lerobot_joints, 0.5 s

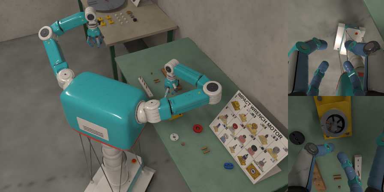R joints 84 74 -70 127 100 -88 -14, 363 -253 149, 0 -1 -100, 7 100 -1, 11, tips 0 -12 123, 94 0 110, 0 12 123, -96 0 109. L joints 103 77 -65 104 -63 108 20, 401 299 332, 0 -1 -100, 82 -57 1, 43, tips 0 28 123, 28 0 123, 0 -28 123, -29 0 123. Torso joints 404. Base. Camera -716 -613 1329, 61 31 -73, 44 -90 -2
{"right_j1.pos": 83.8, "right_j2.pos": 73.7, "right_j3.pos": -69.7, "right_j4.pos": 127.5, "right_j5.pos": 99.9, "right_j6.pos": -87.8, "right_j7.pos": -14.3, "right_grip.pos": 8, "right_thumb_x.pos": 0.0, "right_thumb_y.pos": -11.9, "right_thumb_z.pos": 122.6, "right_index_x.pos": 94.2, "right_index_y.pos": 0.0, "right_index_z.pos": 110.4, "right_middle_x.pos": 0.0, "right_middle_y.pos": 12.0, "right_middle_z.pos": 123.3, "right_ring_x.pos": -96.3, "right_ring_y.pos": 0.0, "right_ring_z.pos": 108.5, "left_j1.pos": 102.9, "left_j2.pos": 77.5, "left_j3.pos": -64.8, "left_j4.pos": 104.0, "left_j5.pos": -62.9, "left_j6.pos": 107.6, "left_j7.pos": 20.4, "left_grip.pos": 34, "left_thumb_x.pos": 0.0, "left_thumb_y.pos": 28.3, "left_thumb_z.pos": 123.1, "left_index_x.pos": 28.3, "left_index_y.pos": 0.0, "left_index_z.pos": 123.0, "left_middle_x.pos": 0.0, "left_middle_y.pos": -28.2, "left_middle_z.pos": 123.0, "left_ring_x.pos": -28.6, "left_ring_y.pos": 0.0, "left_ring_z.pos": 123.5, "t1.pos": 404.3, "forward.pos": 0.0, "left.pos": 0.0, "turn_left.pos": 0.0}

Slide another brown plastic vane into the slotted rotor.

{"right_j1.pos": 87.3, "right_j2.pos": 50.8, "right_j3.pos": -73.0, "right_j4.pos": 112.0, "right_j5.pos": 94.9, "right_j6.pos": -88.5, "right_j7.pos": -33.6, "right_grip.pos": 9, "right_thumb_x.pos": 0.0, "right_thumb_y.pos": -11.4, "right_thumb_z.pos": 122.5, "right_index_x.pos": 95.7, "right_index_y.pos": 0.0, "right_index_z.pos": 108.6, "right_middle_x.pos": 0.0, "right_middle_y.pos": 12.2, "right_middle_z.pos": 123.3, "right_ring_x.pos": -96.3, "right_ring_y.pos": 0.0, "right_ring_z.pos": 108.8, "left_j1.pos": 102.8, "left_j2.pos": 77.5, "left_j3.pos": -64.9, "left_j4.pos": 104.3, "left_j5.pos": -63.0, "left_j6.pos": 107.4, "left_j7.pos": 20.5, "left_grip.pos": 35, "left_thumb_x.pos": 0.0, "left_thumb_y.pos": 28.5, "left_thumb_z.pos": 123.2, "left_index_x.pos": 28.7, "left_index_y.pos": 0.0, "left_index_z.pos": 123.1, "left_middle_x.pos": 0.0, "left_middle_y.pos": -28.5, "left_middle_z.pos": 123.0, "left_ring_x.pos": -29.1, "left_ring_y.pos": 0.0, "left_ring_z.pos": 123.8, "t1.pos": 405.9, "forward.pos": 0.0, "left.pos": 0.0, "turn_left.pos": 0.0}
